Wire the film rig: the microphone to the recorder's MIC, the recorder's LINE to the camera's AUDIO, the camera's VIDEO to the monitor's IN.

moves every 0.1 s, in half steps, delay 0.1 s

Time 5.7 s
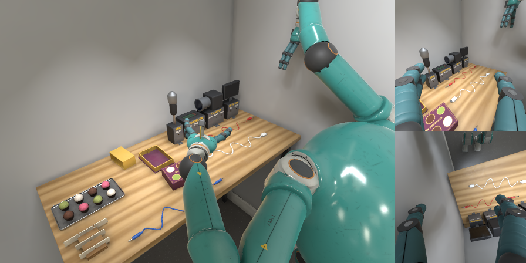C532 R603574508500600501412500453126t500425646i512574647m488574647e594551441 L503602423519507598598508480126t500575645i512426647m488426647e510600294

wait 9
Rt500501500i500499500m500499500
R500498500t500509500i500491500m500491500
R500496500t500512500i500488500m500488500
Rt500511500i500489500m500489500
Rt500508499i500490499m500490499
Rt500507500i500489500m500489500
Rt500506500i500489500m500489500
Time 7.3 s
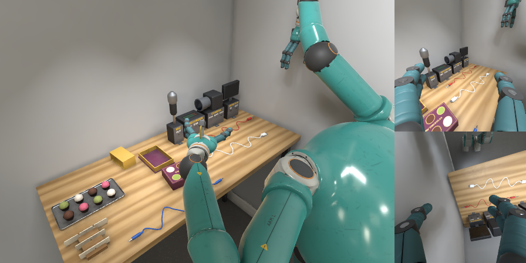C532 R603574508500600501412500453105t500438646i512560647m488560647e595551442 L503602423519507598598508480126t500575645i512426647m488426647e510600294

Rt500506500i500488500m500488500
Rt500507500i500489497m500489497 B500502503
Rt500507500i500489493m500489493 B500507507
Rt500508500i500488487m500488487 B500513513
Rt500509498i500488486m500488486 B500518519
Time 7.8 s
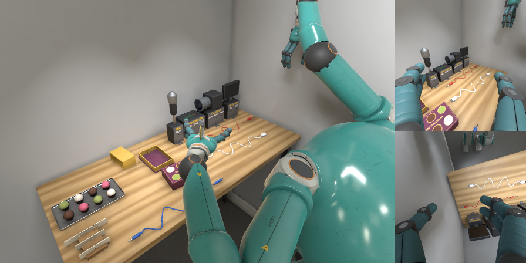C532 R601574507499600501412500452077t500448646i512542644m488542644e593551441 L502602422518507598598508481126t500575645i512426647m488426647e510600292

Rt500509495i500489490m500489490 B499522524
Rt500509491i500489495m500489495 B499526529
Rt500510488i500490499m500490499 B499529532
Rt500511488i500495500m500495500 B499532535
Rt500510492i500495500m500495500 B498535538
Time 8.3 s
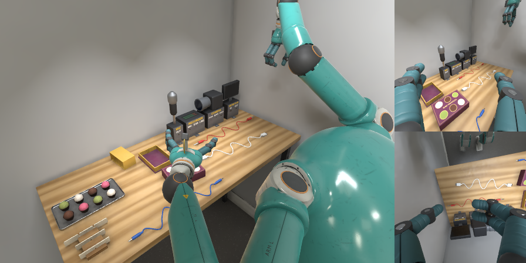C532 R578574499499600501417500444046t500462638i512525631m488525631e576551432 L487602404509507599599508491126t500575645i512426647m488426647e508600276

Rt500508496 B498536539
Rt500506499 B498536539
Rt500505500 B499536539
Rt500504500 B499535539
Rt500506498i500497498m500497498 B499533536
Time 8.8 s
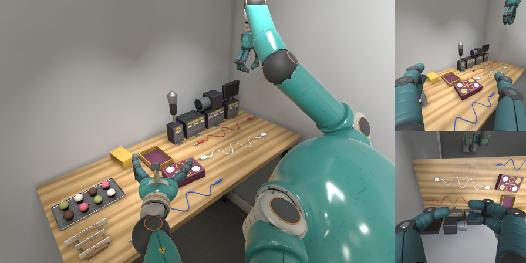C532 R544574482500600501426500432029t500474630i512521631m488521631e552551416 L468602375494507600600508505126t500575645i512426647m488426647e508600251

Rt500502500i500499500m500499500 B499530533
Rt500504498i500496498m500496498 B499527529
Rt500501501i500501501m500501501 B499523525
B499518520
B499513515
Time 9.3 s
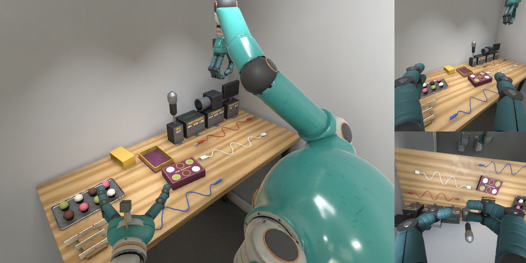C532 R517574463500600501436500424022t500479629i512518630m488518630e533551398 L455602347481507598598508518126t500575645i512426647m488426647e511600229

B500508510
hold
hold
hold
hold
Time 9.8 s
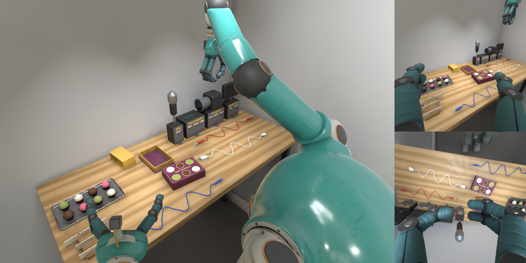C532 R512574460499600501437500422023t500479630i512520631m488520631e531551396 L454602342479507598598508520126t500575645i512426647m488426647e512600226

hold
hold
hold
hold
R499504514509494494500
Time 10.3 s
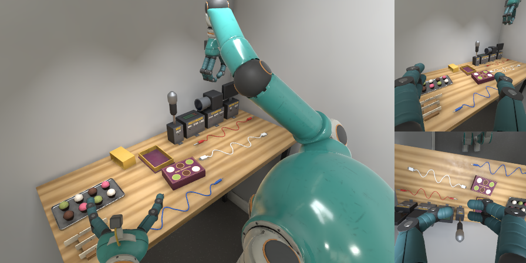C532 R512574460499600500437500422023t500479630i512520631m488520631e531551396 L454602343479507598598508520126t500575645i512426647m488426647e512600226

R499506532521488488500
R495508556538476476500
R495504579552462464500
R492494584557456455500
R487482580557456448500
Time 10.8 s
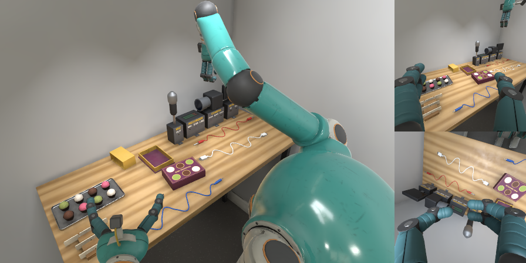C532 R512574477519590539465543417023t500479630i512520631m488520631e525559394 L454602342479507598598508521126t500575645i512426647m488426647e512600226

R482470577553456443500e466564489
R479460572550456440500
R472452567550460437500
R467446563548464436500
R463440559547468435500
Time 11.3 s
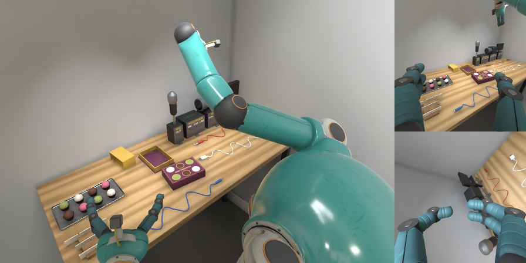C532 R506563496533549580524578442023t500479630i512520631m488520631e518572392 L454602342479507598598508521126t500575645i512426647m488426647e512600226

R461436558547470435500
R459436557547474435500e486542512
R459436554547478435500
R460436553547480435500
R461436551548484436500
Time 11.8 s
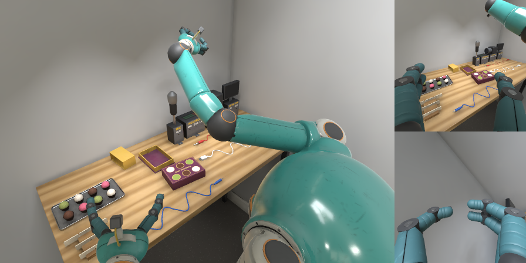C532 R495544511523491597579560487023t500479630i512520631m488520631e514584396 L454602342479507598598508520126t500575645i512426647m488426647e512600226

R465440549550488437500
R469446544553490437500
R475454539554492435500
R482462534554494435500
R490472527553496433500
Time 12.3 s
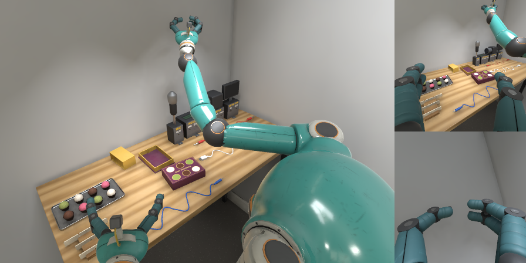C532 R485529522492442581599503512023t500479630i512520631m488520631e511602414 L454602342479507598598508520126t500575645i512426647m488426647e512600226

R496482519553498433500
R500494510553498433500
R503506502553500430500e636574675
R509518494551502429500e653542653
R517522488553504430500e658512629
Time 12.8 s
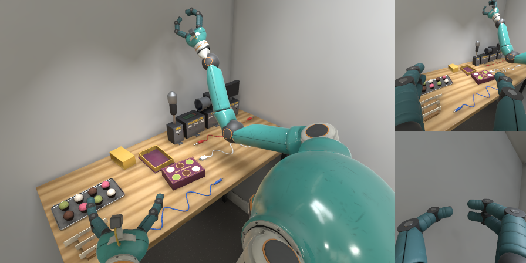C532 R483526525448429548579439497023t500479630i512520631m488520631e532627455 L454602343479507598598508520126t500575645i512426647m488426647e512600226

R522528481551506429500e662488607
R525540476551508426500e662468587
R530546473552510424500e649454565
R531548468554512425500e626446542
R529552464555512424500e605442527
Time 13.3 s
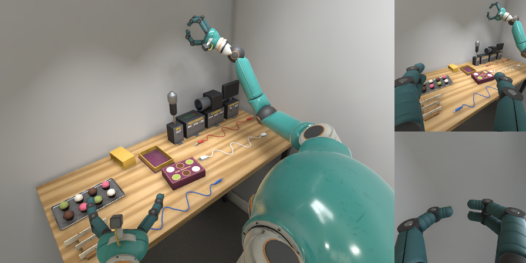C532 R488538518411462527523414454023t500479630i512520631m488520631e572624481 L454602343479507598598508520126t500575645i512426647m488426647e512600226

R526556462555512427500e591436516
R522562464555514427500e574438508
R518564466558512426500
R512568464560508427500
R505572464560506430500
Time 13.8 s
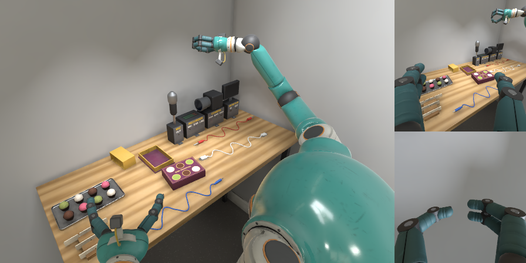C532 R494556509406513532466457416023t500479630i512520631m488520631e595608486 L454602342479507598598508520126t500575645i512426647m488426647e512600226

R498578466561500433500
R495582466559494435500
R491592468558488436500
R490598470554484438500
R492604471550480440500
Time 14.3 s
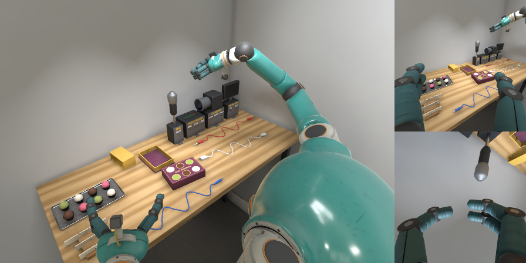C532 R494580500423544546466532412023t500479630i512520631m488520631e598599485 L454602342479507598598508521126t500575645i512426647m488426647e512600226

R493610472545476441500
R499616474538472443500
R507618478533470447500
R517618480527470450500
R524616481523470452500
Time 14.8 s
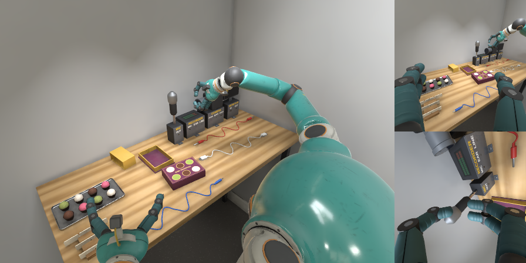C532 R495611493440562550515570430023t500479630i512520631m488520631e596602485 L454602342479507598598508520126t500575645i512426647m488426647e512600226

R522590484515478464500
R516556489507486478500
R509526494503492490500
hold
hold
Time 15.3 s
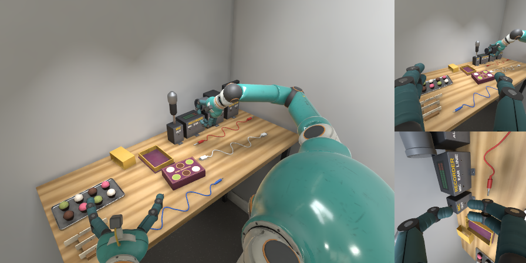C532 R500629490448571548542570442023t500479630i512520631m488520631e599605485 L454602342479507598598508520126t500575645i512426647m488426647e512600226

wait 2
R498512503495500496500
R495524506487500490500
R491540508476500479500
R489548512464498468500
R489548512457496465500
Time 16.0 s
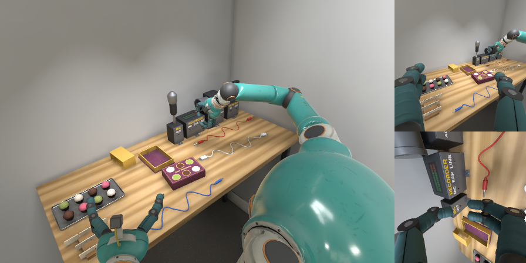C532 R498636492457582537549556434023t500479630i512520631m488520631e592607486 L454602342479507598598508521126t500575645i512426647m488426647e512600226

R490546510455498463500
R491552508455498463500
R494558508458496466500
R495564506471498476500
R498564503485500486500
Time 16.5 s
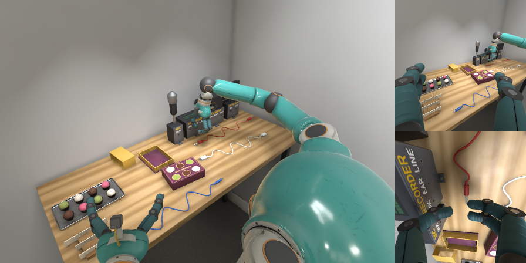C532 R497649493485599501562510423023t500479630i512520631m488520631e577611484 L454602342479507598598508521126t500575645i512426647m488426647e512600226

R500548503495500494500
R500532507t500499500
R498514506
Rt500498500
hold
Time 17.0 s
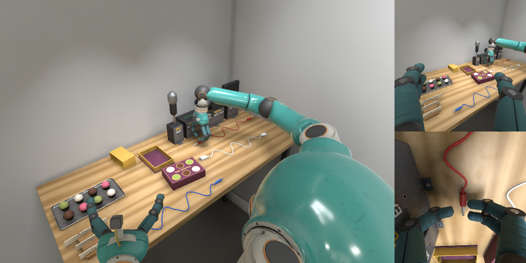C532 R497659492491599494563501423022t500480629i512520631m488520631e574615483 L454602342479507598598508520126t500575645i512426647m488426647e512600226

Rt500497500
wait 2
R500502507498502499500
R502506507t500497501
R505508506
R507508508498504499500
R508508506t500498500
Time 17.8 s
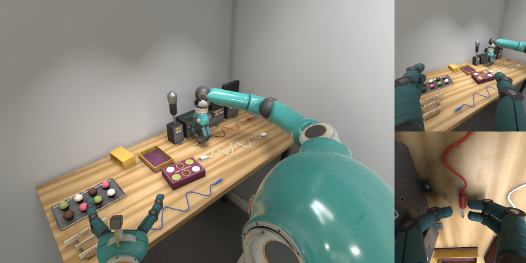C532 R498661493492599494563500422024t500478630i512520631m488520631e575616483 L454602342479507598598508520126t500575645i512426647m488426647e512600226

R508508503498502499500
R506508502498502499500
R506508502t500501500
R504510501t500502500
R502510501
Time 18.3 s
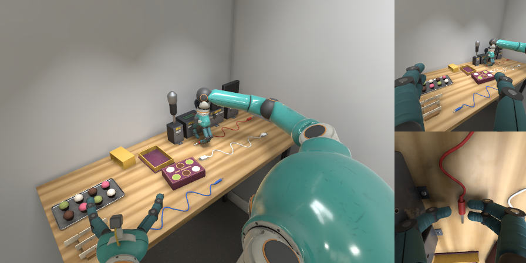C532 R499663493492599493561499421026t500477630i512520631m488520631e576617484 L454602342479507598598508520126t500575645i512426647m488426647e512600226

R502510501
R500512500
R500512500
R500510500
R500510500
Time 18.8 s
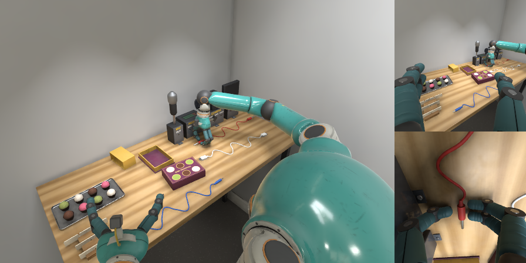C532 R500666493492599493561499421024t500478630i512520630m488520631e577618484 L454602342479507598598508520126t500575645i512426647m488426647e512600226

R500500500
hold
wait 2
Ri500501501
hold
Rt500503500i500497501m500497500
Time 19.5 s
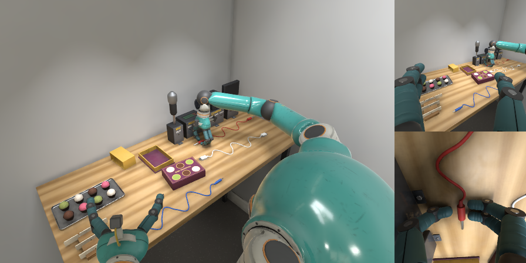C532 R500666493492599493561499421024t500478630i512520630m488520631e577618484 L454602342479507598598508520126t500575645i512426647m488426647e512600226

Rt500505500i500495501m500495500
Ri500495500m500495500
Rt500504500i500495500m500495500
Rt500503500i500495500m500495500
Rt500503500i500495500m500495500
Rt500503500i500495500m500495500
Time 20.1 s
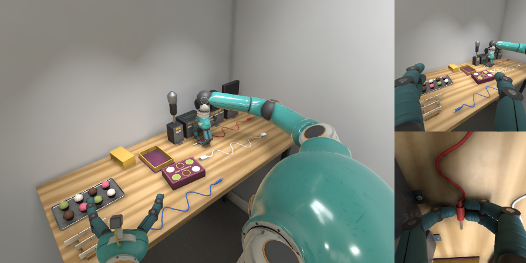C532 R500666493492599493561499421012t500484630i512514630m488514631e577618484 L454602342479507598598508520126t500575645i512426647m488426647e512600226

Rt500500499i500500499m500499500
Rt500502498i500499499m500499499
Rt500504496i500498498m500497497
Rt500505496i500496498
R500498500t500505497i500495498m500495498
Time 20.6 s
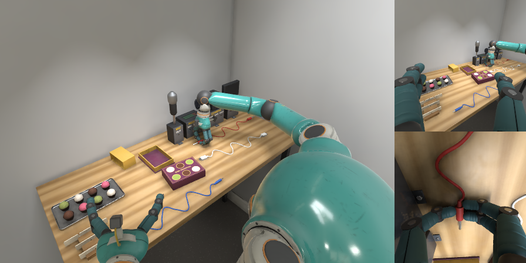C532 R500666493492599493561499421010t500485629i512512630m488512631e577618484 L454602342479507598598508520126t500575645i512426647m488426647e512600226

R500494500t500504499i500496499m500497499
R500488500t500503500i500497499
R500484500
R500480500
R500478500
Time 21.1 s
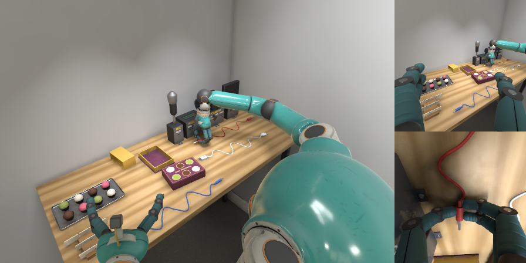C532 R500664493492599493561499421009t500485629i512511630m488511630e577617484 L454602342479507598598508520126t500575645i512426647m488426647e512600226

R499480502
R499482502
R500488500
hold
hold
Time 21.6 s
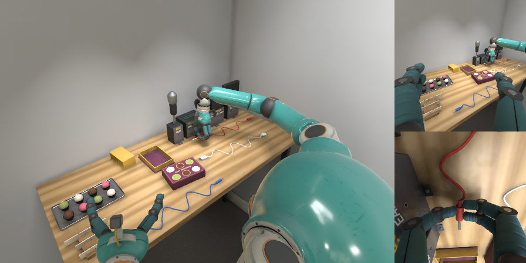C532 R500659494492599493561499421009t500485630i512511630m488511630e576615484 L454602342479507598598508520126t500575645i512426647m488426647e512600226

hold
R500492500t500504497i500496498m500496498
R500480500500502500500t500508495i500493496m500493496
R498456499500506500500t500512492i500489494m500490494
R498436493503512502500t500512493
R496434482515522514500t500512493m500490495
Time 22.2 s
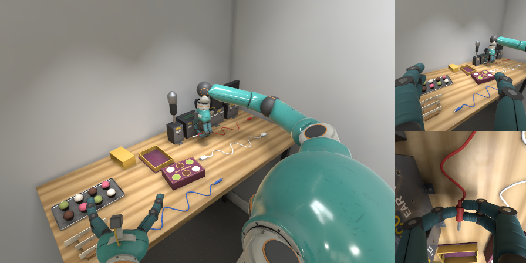C532 R500654493492599493560499420007t500486628i512511630m488510630e575613484 L454602342479507598598508520126t500575645i512426647m488426647e512600226

R495448474526534525500
R493464470523546530500t500512493
R489476464513554530500m500489495
R488488463502558527500
R488494466493558522500
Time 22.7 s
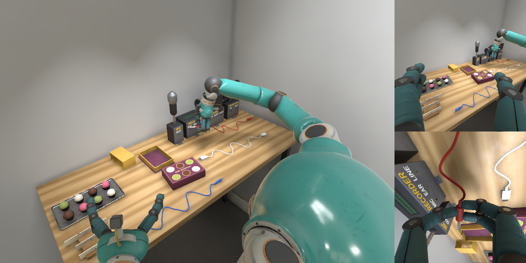C532 R497641487473595517526524406006t500487628i512510630m488510630e583610485 L454602342479507598598508520126t500575645i512426647m488426647e512600226

R487498468484560518500t500514491i500488494m500488493
R484502468478560513500t500516490i500486493m500486492e477506498
R482506471475560506500t500517489i500485492m500485491
R478512476471558498500t500518488i500485491
R473520482470556487500t500516490i500486492m500486492
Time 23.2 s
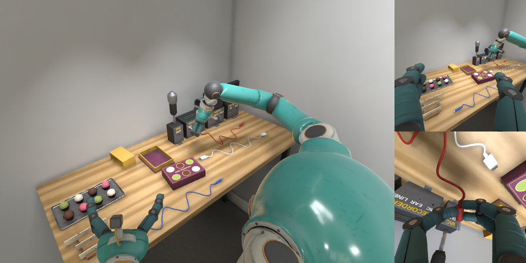C532 R493641478472594520463508408005t500487629i512510630m488510630e575613484 L454602342479507598598508520126t500575645i512426647m488426647e512600226

R469532494470552480500t500513492i500489494m500488494e429498481
R464544511477540478500m500489494e437490480
R464550525484530481500e443498479
R475542524491518488500
R486526515497508498500t500515491i500487493m500487493
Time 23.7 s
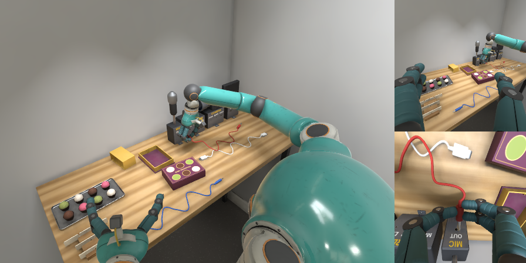C532 R485650478493600506432500427006t500487629i512510631m488510631e561612479 L454602342479507598598508521126t500575645i512426647m488426647e512600226

R494510508t500514491i500488493
R499504504502500501500t500513492i500489494m500488494
hold
hold
hold
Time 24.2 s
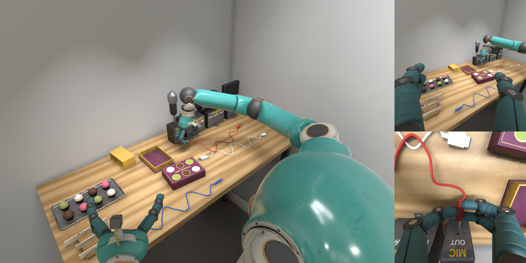C532 R483654480494600505429500429006t500487629i512510631m488510631e559614478 L454602342479507598598508520126t500575645i512426647m488426647e512600226

R498500503
R495502506
R494504508500498500500
R496504509
R497504508501498498500
R497504508
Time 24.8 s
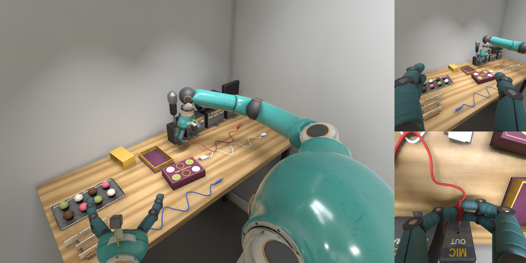C532 R482655482494600505430499429006t500487629i512510631m488510631e558614478 L454602342479507598598508520126t500575645i512426647m488426647e512600226

R496504509500498500500
R494502508
R494502508
R493500510
R493500510
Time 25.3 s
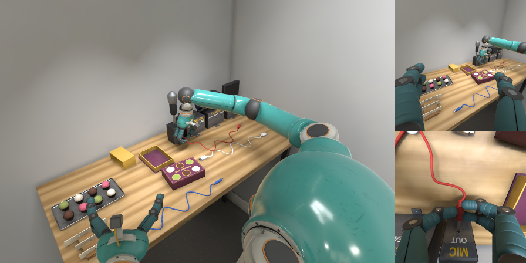C532 R481656484495600505431500428006t500487629i512510631m488510631e557614477 L454602342479507598598508520126t500575645i512426647m488426647e512600226

R494500508
R494502508
R493502510
R493500510t500514491i500488493m500487493
R493500510t500516490i500486492m500486492
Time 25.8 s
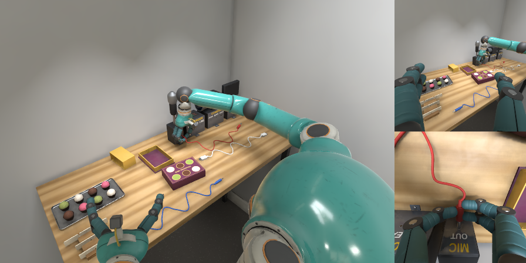C532 R479656486495600505431500428006t500487629i512510631m488510631e555613476 L454602342479507598598508521126t500575645i512426647m488426647e512600226

R492502511502500501500t500517489i500485491m500485491
R500502500t500518488i500484490m500484490
R504502498500500500500
hold
R502500497
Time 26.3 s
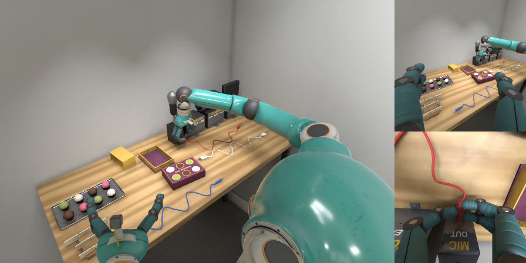C532 R479656487494600506431500428005t500487629i512510631m488510631e555613476 L454602343479507598598508520126t500575645i512426647m488426647e512600226

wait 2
Rt500519487i500483490m500483490
R501502498i500483489
R500502500t500519486m500483489
R498502503
R494502508
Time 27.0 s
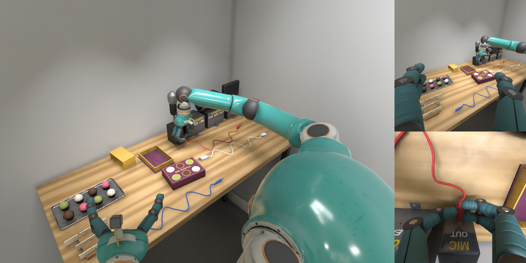C532 R479655487494600506431500428005t500487629i512510631m488510631e554613476 L454602342479507598598508520126t500575645i512426647m488426647e512600226

R492502511
R490502513
R489502514
R488502516
R488504519
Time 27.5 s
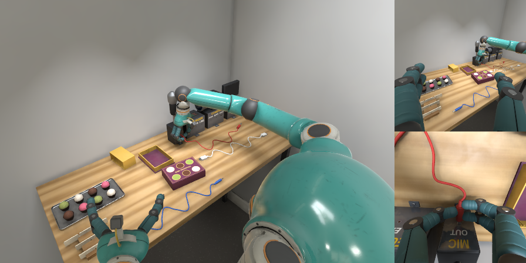C532 R478655488495600505431500427005t500488629i512510631m488510630e553613475 L454602342479507598598508520126t500575645i512426647m488426647e512600226

R486504522
R482504524
R484504521
R487504520
R486504522
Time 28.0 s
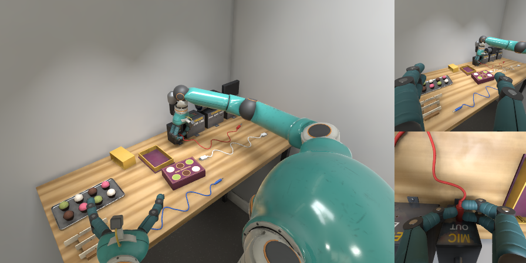C532 R476655490495600505431500427005t500487629i512510630m488510630e550612474 L454602342479507598598508521126t500575645i512426647m488426647e512600226

R482504524
R496504505500500500500
hold
hold
hold
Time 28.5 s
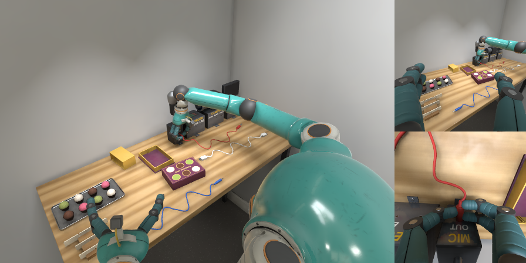C532 R476655490495600505432500427005t500488628i512510630m488510630e550612474 L454602342479507598598508520126t500575645i512426647m488426647e512600226

R495504506
hold
R496504505502502501500
R498504503
R500504503
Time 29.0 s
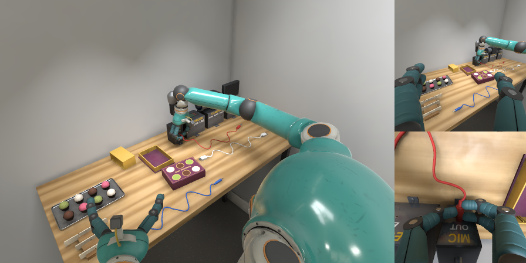C532 R476655490494600505431500427005t500487629i512510630m488510630e551612474 L454602342479507598598508520126t500575645i512426647m488426647e512600226

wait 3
R500504500
R501504498
hold
hold
R500504503t500519487m500483490
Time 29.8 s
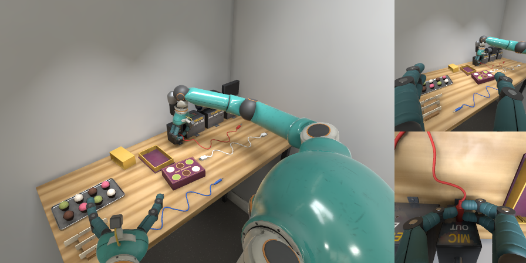C532 R476655490494600506431500428005t500488629i512510630m488510630e551612475 L454602342479507598598508520126t500575645i512426647m488426647e512600226

R499504504t500513491i500489493m500489493
Rt500502498i500500498m500500498
Rt500493501i500508500m500508500
R500502500t500492501i500509500m500509500
R501498498t500495502i500506501m500506501
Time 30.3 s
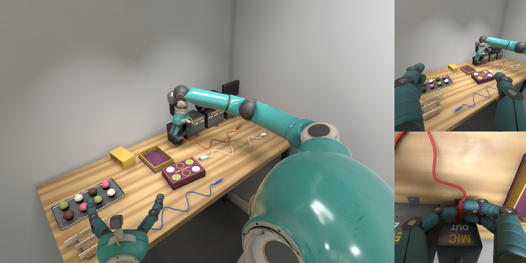C532 R476656490494600505431500428011t500485628i512513630m488514630e551612474 L454602342479507598598508520126t500575645i512426647m488426647e512600226

R502488497t500495501i500506501m500506501
R506474495t500498500i500503500m500503500
R520456477i500502500m500502500
R537444458500500503500
R559456459506504509500
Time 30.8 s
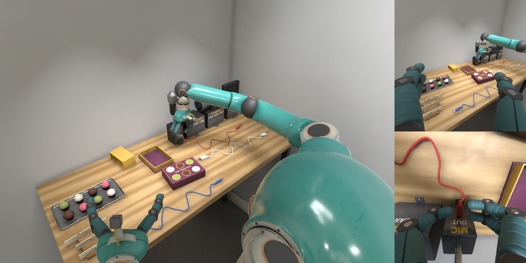C532 R479648487494600506431500428024t500479629i512520630m488520630e553611476 L454602342479507598598508520126t500575645i512426647m488426647e512600226

R573474470512508517500
R582486494516514525500
R580494523520520530500
R577500541523526535500e634494518
R570502543525530536500
